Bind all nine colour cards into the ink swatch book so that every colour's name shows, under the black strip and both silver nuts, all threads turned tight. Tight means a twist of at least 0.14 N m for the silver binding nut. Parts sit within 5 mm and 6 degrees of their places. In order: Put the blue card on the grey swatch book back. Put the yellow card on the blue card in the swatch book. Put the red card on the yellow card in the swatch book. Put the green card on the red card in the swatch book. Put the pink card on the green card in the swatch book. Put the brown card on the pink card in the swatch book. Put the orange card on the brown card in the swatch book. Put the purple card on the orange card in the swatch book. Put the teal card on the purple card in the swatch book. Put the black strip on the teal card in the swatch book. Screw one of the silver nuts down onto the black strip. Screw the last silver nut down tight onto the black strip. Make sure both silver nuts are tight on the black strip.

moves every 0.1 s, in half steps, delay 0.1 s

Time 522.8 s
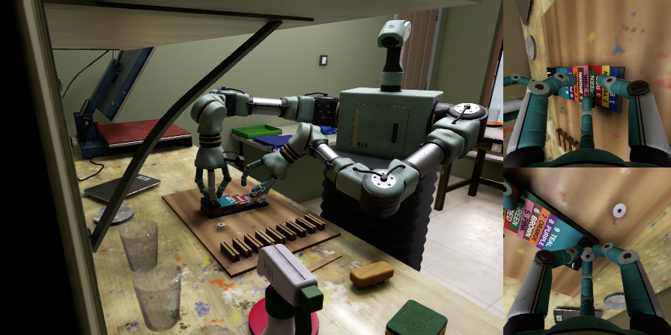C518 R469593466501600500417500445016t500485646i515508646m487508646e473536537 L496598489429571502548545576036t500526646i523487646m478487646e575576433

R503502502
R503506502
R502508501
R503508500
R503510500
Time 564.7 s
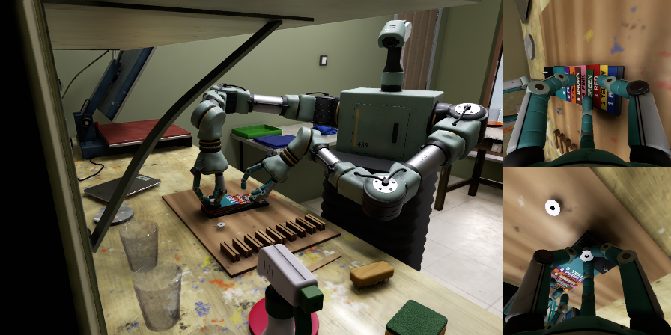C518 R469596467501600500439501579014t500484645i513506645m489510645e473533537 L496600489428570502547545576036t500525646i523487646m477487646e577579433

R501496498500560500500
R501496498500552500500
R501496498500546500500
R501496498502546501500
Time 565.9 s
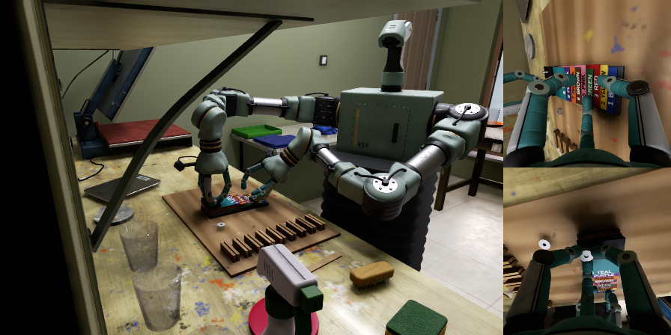C518 R469597467500600500520500598014t500484645i512507644m488508645e473536537 L496600489428570502546546576036t500526646i523487646m477487647e577579433

R500496500500546500500
R500496500500544500500i473483478m525477477
R500496500500544500500
R501496498499544502500
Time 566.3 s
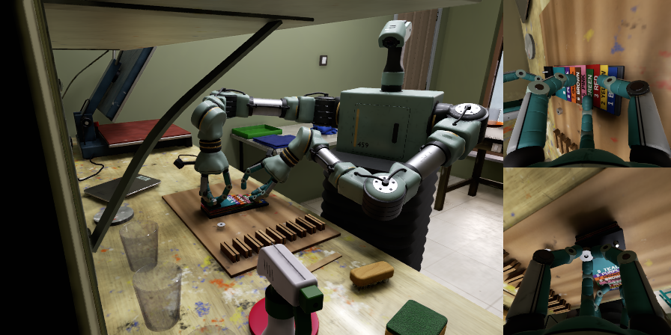C518 R469597467501600500543500590014t500484645i512507644m488508645e473537537 L496600489428570502546546576036t500525646i523487646m477487647e577579433

R501496498500544503500
R500496500502544501500
R500496500500546500500
R498496499500546500500
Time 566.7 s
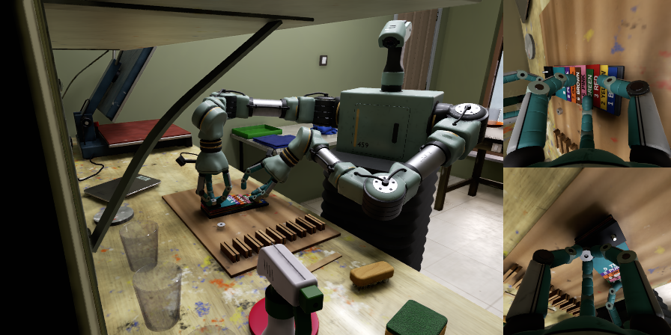C518 R469597467500600500563500577014t500484645i513506644m488508645e473538537 L496600489428570502546546576036t500525646i523487646m477487647e577579433

R498496499500546500500i472485478m523476477
R500496500500544500500
R502496501500544500500i468486477m524482480 Lm482500503
R503496500500546500500
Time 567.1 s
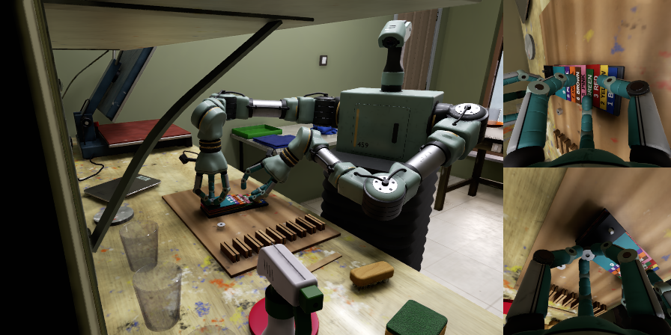C518 R469597467500600500580500560014t500485645i516505645m487501643e473539537 L496600489428570502547545576036t500525646i523487646m477486647e577579433

R503496500500546500500i466487476m524486481
R504496501500546500500t501522486m521498489
R504500501500544500500t500514492i480489484m523500487
R504500501500544500500t500514492 L500516500m484501503
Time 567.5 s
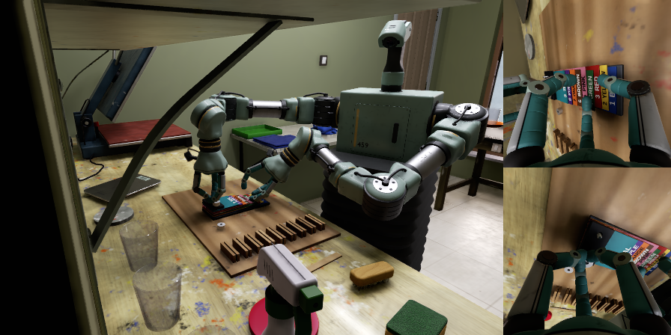C518 R468596467500600500593500538000t500493640i503503640m492491638e473540537 L496600489428570502547545576038t500526646i523487646m476486647e577579433

R503500500500542500500t500491506i511505507m498514508 Lm485502503
R504500498500532500500t500495505m499513507 Lt500511503
Rt500497502i503500502m504511503
Rt500502499i495497498m508509500 Lt500510503m486502503
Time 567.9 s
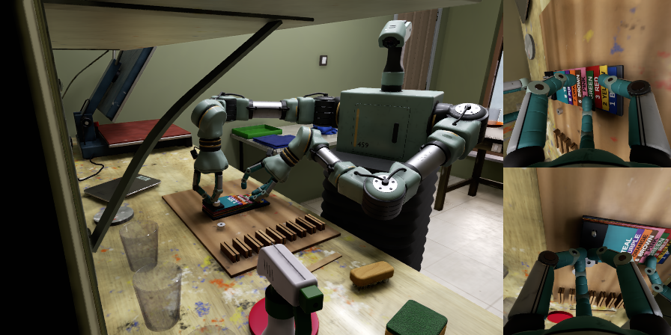C518 R468596467499600499599501516006t500490644i509506644m489493642e473541537 L496600489429570502547545576039t500527646i523487646m475486647e576579433

Rt500503499i493495497 Lm487502503
R506502502t500499501i499499500m504510502 Lt500509503m487503503
Rt500498501i501500501m503510502
R502498501500500500500t500496502i504502503m499513504 Lm488503502
Rt500499500i500499500m503511502 Lt500508502
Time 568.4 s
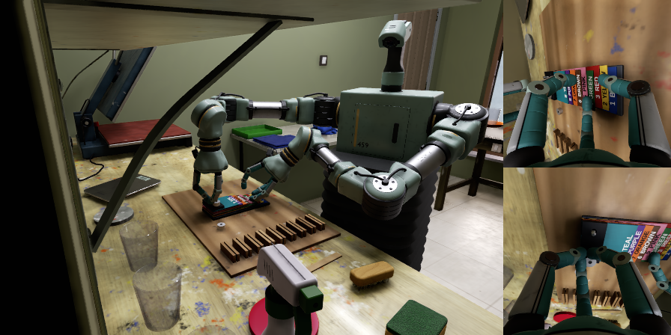C518 R468596467499600499599501512004t500491645i507504644m489494643e473541537 L496600489429570502547545576039t500527647i523487646m475486647e576579433

Ri499499500
Ri498499499 Lm489503502
Rm503508501 Lt500507502
R507500500m501503501 Lm490504502
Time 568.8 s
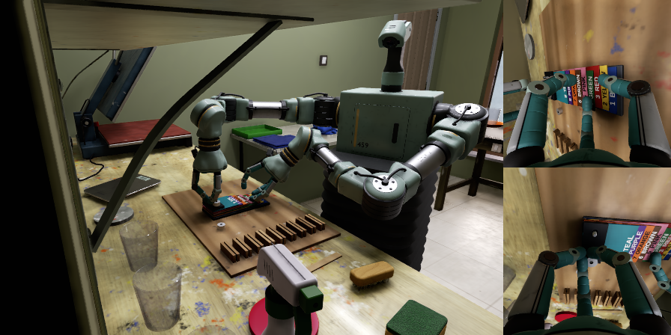C518 R468595467499600499599501511004t500490645i507504645m489497644e473541537 L496600489429570502547545576039t500527646i523487646m475486647e576579433

R507496500t500499500i502501500m499504501
R507492500t500493501i507504501m494507502 Lt500506502
R504486501t500489502i511507502m490510503 Lm491504502
R504482501t500489501i511506502m490511503
R504480501t500494501m492511503
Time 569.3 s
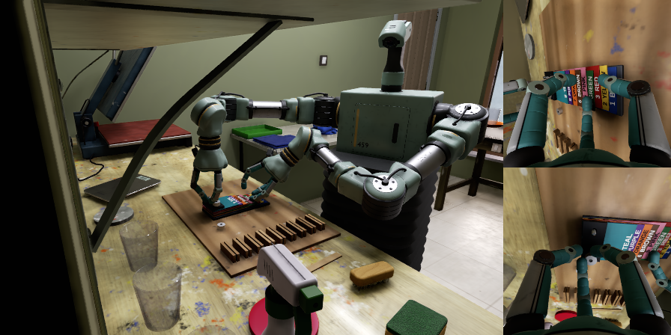C518 R468594467499600499599501511019t500481646i514508646m483500645e473540537 L496600489429570502547545576038t500527646i523487646m475486647e576579433

R504480501t500498500m495510502 Lt500505502m492505502
R502484501m501511501
Rm502504500
R500494500m503500500 L501518498m493505502
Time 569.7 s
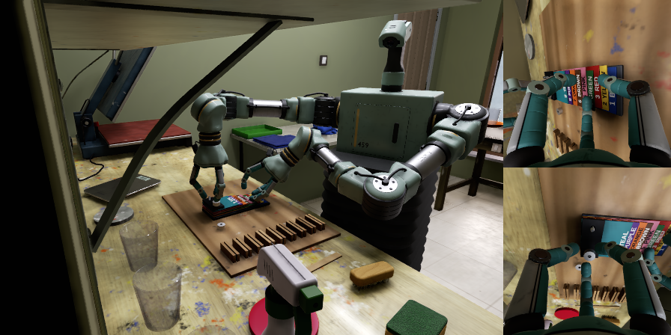C518 R468592467499600499599501512031t500478647i519511647m478513647e473539537 L496600489429570502547545576038t500527647i523487646m475486647e576579433

Lt500505502
hold
Lt500505502m493506501
hold
Lm494506501
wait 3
R501500498 Lm494506500
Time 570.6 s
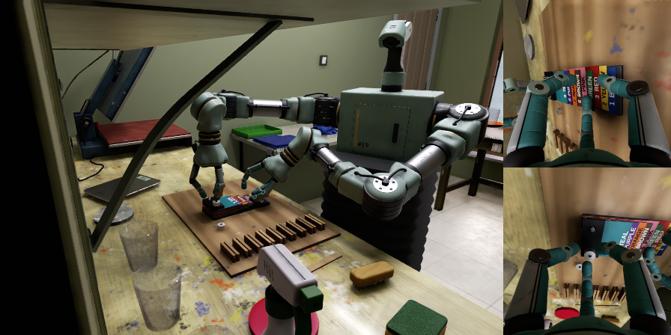C518 R468591467499600499599501512029t500478647i519511647m480511647e473538537 L496600489429570503547545576037t500526647i523487646m477486647e576579433

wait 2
R500498500
Lt500506502
Lm493506501
R501494498500498500500t500499500i501501500m499500500
R501488496498488499500 Lt500507502
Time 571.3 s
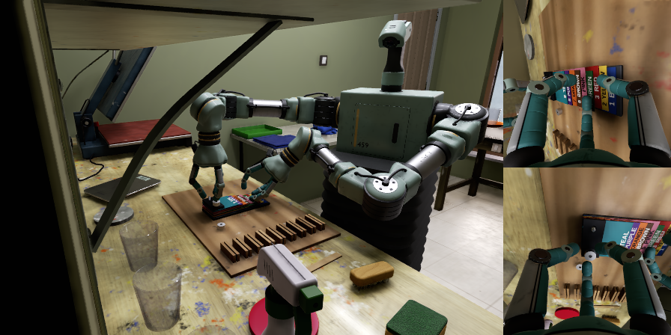C518 R468591467499600499599501512029t500478647i519511647m480511647e473539537 L496600489429570503547545576036t500525646i523487646m477487646e577579433

R500480490497474498500
R499480484495456494500
R498484479493440492500
R499490474490424493500 Lt500507502
